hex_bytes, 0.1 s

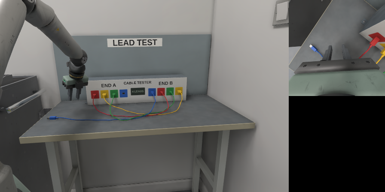R -366 248 900, -30 92 27, 67 1 74, 31. Camera 334, 0 27 96, 100 2 0

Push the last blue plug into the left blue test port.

80278082485D805731B6E
